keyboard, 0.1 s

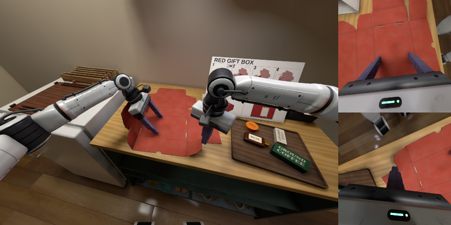R 147 402 259, 6 100 -1, -74 5 67, 0. L -58 439 384, 50 86 -6, -13 0 -99, 99. Base. Head 0 43. Camera 458, 0 69 73, 100 0 0

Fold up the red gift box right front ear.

R> a11 r6 w1 j1
